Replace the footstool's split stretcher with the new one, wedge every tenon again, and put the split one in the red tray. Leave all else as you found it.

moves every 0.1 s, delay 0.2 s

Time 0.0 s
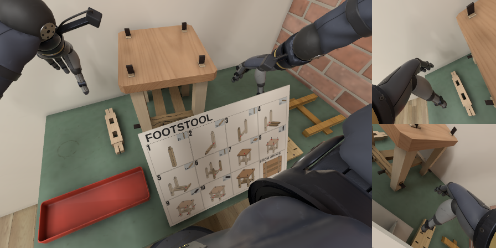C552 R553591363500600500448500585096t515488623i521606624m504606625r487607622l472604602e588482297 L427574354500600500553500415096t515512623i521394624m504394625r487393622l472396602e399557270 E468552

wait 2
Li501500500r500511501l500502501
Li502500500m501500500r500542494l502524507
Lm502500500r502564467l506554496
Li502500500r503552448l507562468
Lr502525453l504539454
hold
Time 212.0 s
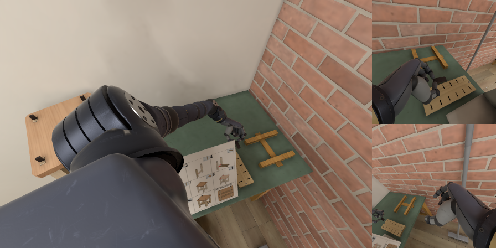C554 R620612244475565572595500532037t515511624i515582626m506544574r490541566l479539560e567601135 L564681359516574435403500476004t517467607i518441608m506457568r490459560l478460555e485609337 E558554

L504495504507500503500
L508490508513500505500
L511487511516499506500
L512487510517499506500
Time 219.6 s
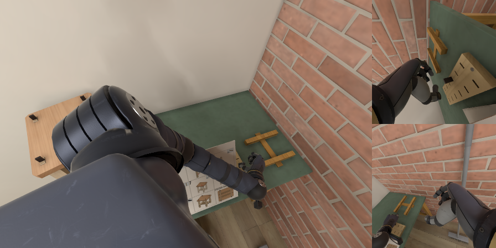C554 R621612243475565572595500532037t515511624i515582626m506544574r490541566l479539560e567601135 L574686338468564570408498461016t517475607i517432608m506457574r490460566l479461560e497619317 E558554

L502455511488492489500
L501455512488491489500
L502455513488492489500e492491518
L502455513487492489500
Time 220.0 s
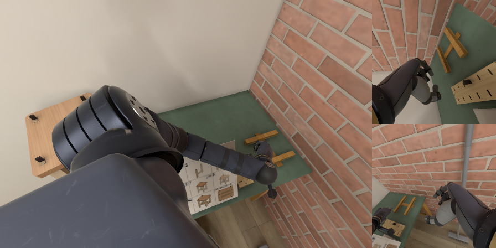C554 R621612243475565572595500532037t515511624i515582626m506544574r490541566l479539560e567601135 L576668341472578556412503452016t517475607i517432608m506457574r490460566l479461560e492617325 E558554

L502455512487492489500
L502455512488491489500
L502455512488491490500
L502455512488492490500
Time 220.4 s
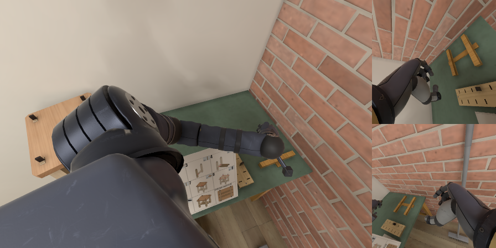C554 R621612243475565572595500532037t515511624i515582626m506544574r490541566l479539560e567601135 L577649345480591537420507441016t517475607i517432608m506457574r490460566l479461560e488613331 E558554

L501456512488492489500e502491510
L501456512488492489500
L501456512487492489500
L501456512487492489500
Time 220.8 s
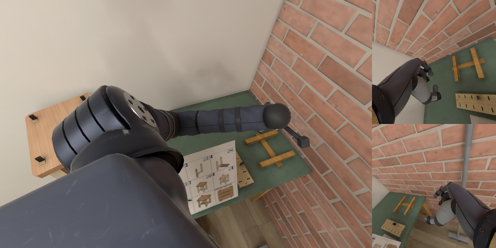C554 R621612243475565572595500532037t515511624i515582626m506544574r490541566l479539560e567601135 L578630350492598519429507430016t517475607i517432608m506457574r490460566l479461560e488610335 E558554

L501456512488491489500
L502456512488491489500
L501467509490494492500
L500484505495497496500
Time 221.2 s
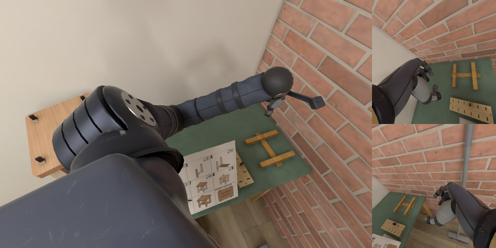C554 R621612243475565572595500532037t515511624i515582626m506544574r490541566l479539560e567601135 L579611354507600500439504421016t517475607i517432608m506457574r490460566l479461560e492607337 E558554

hold
hold
hold
hold
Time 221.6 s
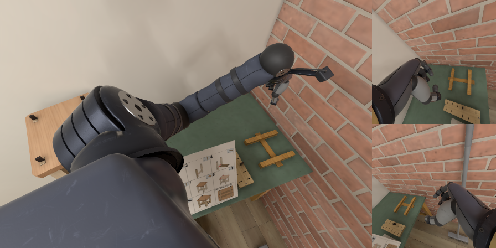C554 R621612243475565572595500532037t515511624i515582626m506544574r490541566l479539560e567601135 L580603356515598491444501417016t517475607i517432608m506457574r490460566l479461560e495606338 E558554

hold
B500500504
B500500511
B500500520
B500500528
L499500501 B500500535
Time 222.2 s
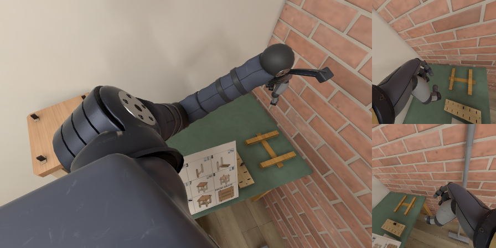C554 R621613244475565572595500532037t515511624i515582626m506544574r490541566l479539560e567601135 L580603356515598492444502417016t517475607i517432608m506457574r490460566l479461560e495606338 E558554

R499500501 B500500543
R499500501 B500500550
L499500501 B500500556
R500499501 B500500561
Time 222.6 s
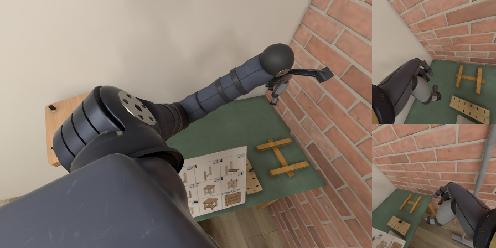C554 R621613244475565572595500532037t515511624i515582626m506544574r490541566l479539560e567601135 L580603356515598492444502417016t517475607i517432608m506457574r490460566l479461560e495606338 E558554

B500500567
R500500501 L499500500 B500500572
B500500576
B500500579
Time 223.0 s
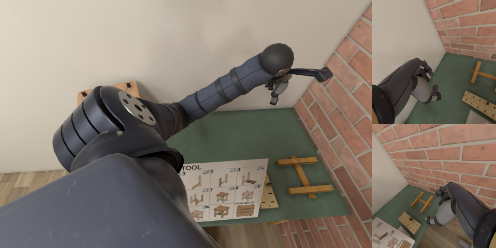C554 R621612244475565572595500532037t515511624i515582626m506544574r490541566l479539560e567601135 L579603356515598492444502417016t517475607i517432608m506457574r490460566l479461560e495606338 E558554

L499499500 B500500582
B500500584
B500500585
B500500585
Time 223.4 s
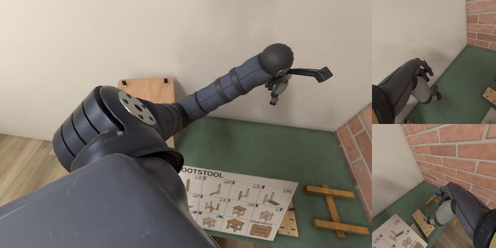C554 R621613244475565572595500532037t515511624i515582626m506544574r490541566l479539560e567601135 L579603356515598492444501417016t517475607i517432608m506457574r490460566l479461560e495606338 E558554

B500500585
B500500583
B500500581
B500500578
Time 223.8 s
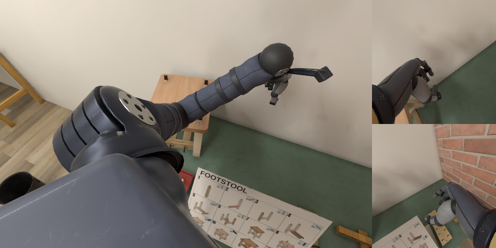C554 R621613244475565572595500532037t515511624i515582626m506544574r490541566l479539560e567601135 L579603356515598492444501417016t517475607i517432608m506457574r490460566l479461560e495606338 E558554

B500500575
B500500571
B500500565
B500500559
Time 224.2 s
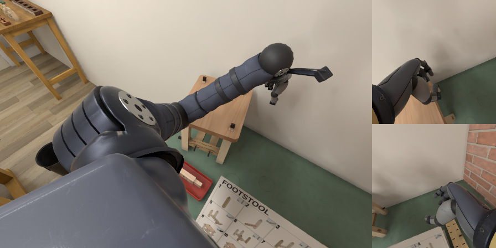C554 R621613244475565572595500532037t515511624i515582626m506544574r490541566l479539560e570601137 L579603356515598492444501417016t517475607i517432608m506457574r490460566l479461560e492606338 E558554

B500500553
L501500499 B500500547
R500500499 B500500540
B500500533
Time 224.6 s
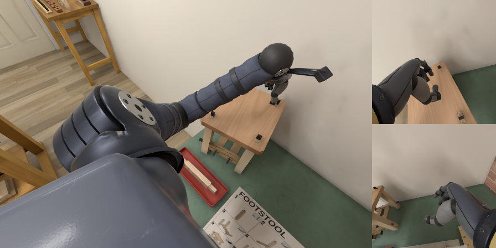C554 R621612244475565572595500532037t515511624i515582626m506544574r490541566l479539560e567601135 L579603356515598491444501417016t517475607i517432608m506457574r490460566l479461560e495606338 E558554

B500500525
R500500499 B500500516
R500500498 L501500499 B500500508
hold
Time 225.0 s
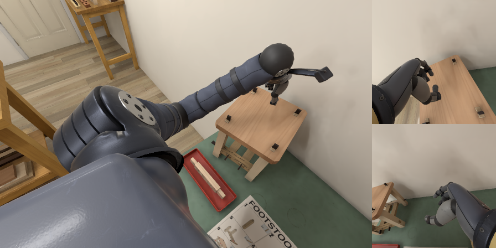C554 R621613244475565572595500532037t515511624i515582626m506544574r490541566l479539560e567601135 L579603356515598492444502417016t517475607i517432608m506457574r490460566l479461560e495606338 E558554

hold
hold
hold
hold
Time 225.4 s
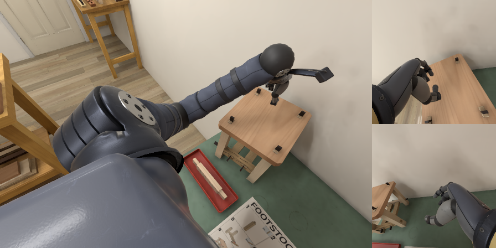C554 R621613243475565572595500532037t515511624i515582626m506544574r490541566l479539560e567601135 L580603356515598492444502417016t517475607i517432608m506457574r490460566l479461560e495606338 E558554

R500502500 L500502500
R500509500e500509500 L500509500e500509500
R500518500e500518500 L500518500e500518500
R500524500e499523500 L500524500e499523500
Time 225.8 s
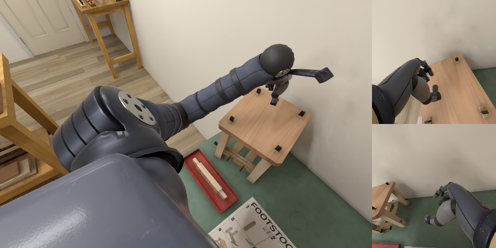C554 R621613243475565572595500532037t515511624i515582626m506544574r490541566l479539560e567601135 L580603356515598492444502417016t517475607i517432608m506457574r490460566l479461560e495606338 E558554

R500525500e498523500 L500526500e498523499
R500524500e499522500 L500524500e499523499
R500522500e500521500 L499521500e500522500
R500520500e500521500 L500520500e500521500
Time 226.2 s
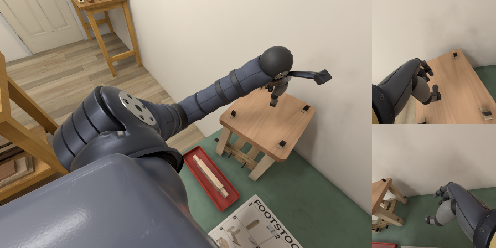C554 R621614243475565572595500532037t515511624i515582626m506544574r490541566l479539560e566600135 L580605356515598492444501417016t517475607i517432608m506457574r490460566l479461560e494605338 E558554

R500518500e501520500 L500518500e501520501
R500512500e502517499 L500513500e503516502
hold
hold
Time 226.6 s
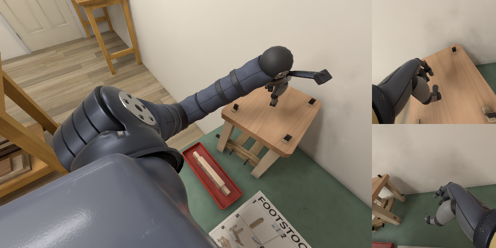C554 R621614243475565572595500532037t515511624i515582626m506544574r490541566l479539560e567600135 L580604356515598492444501417016t517475607i517432608m506457574r490460566l479461560e494605338 E558554

hold
hold
hold
E495499
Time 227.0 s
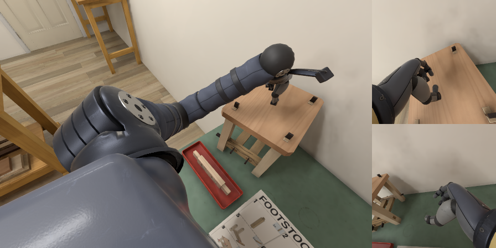C554 R621612243475565572595500532037t515511624i515582626m506544574r490541566l479539560e567601135 L580603356515598492444502417016t517475607i517432608m506457574r490460566l479461560e495606338 E558554

L500500500 E474498
E442496
E411494
E391492
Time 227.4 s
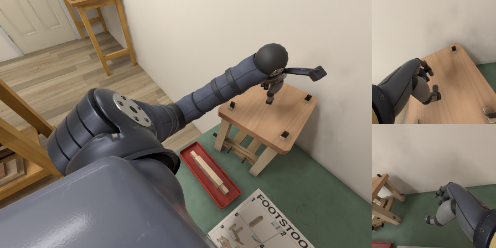C554 R620613250472565570593500537037t515511624i515582626m506544574r490541566l479539560e572601138 L573603360516598492449502414016t517475607i517432608m506457574r490460566l479461560e489606338 E555554

E390492
E409493
E442496
hold
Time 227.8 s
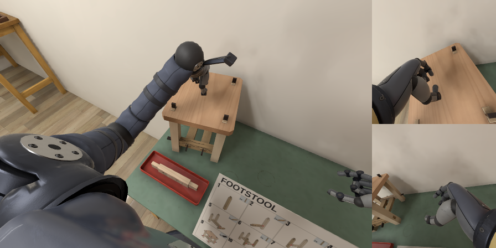C552 R602613297444565552568500573037t515511624i515582626m506544574r490541566l479539560e606602176 L513604377517598500490502401016t517475607i517432608m506457574r490460566l479461560e446606322 E530552

hold
hold
hold
hold
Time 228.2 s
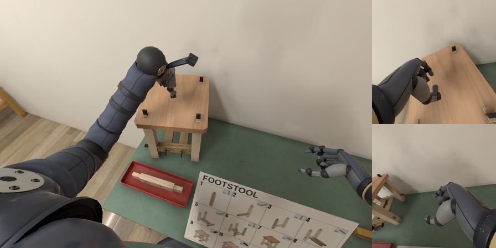C551 R591613311438565543557500582037t515511624i515582626m506544574r490541566l479539560e613602192 L492604377517598502505502400016t517475607i517432608m506457574r490460566l479461560e434606313 E522551

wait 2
Re514484498
Re526468497
Re530460498
Re526461501
Re522464503
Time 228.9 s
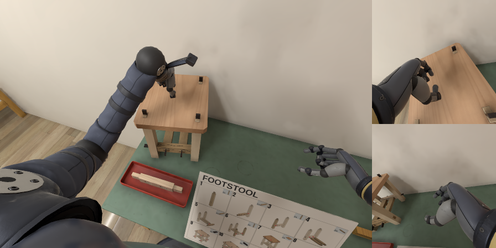C551 R591613311438565543557500582037t515511624i515582626m506544574r490541566l479539560e619595191 L491604377517598502505502400016t517475607i517432608m506457574r490460566l479461560e434606312 E522551

Re519466505
Re516469506
Re513473506
Re510477506
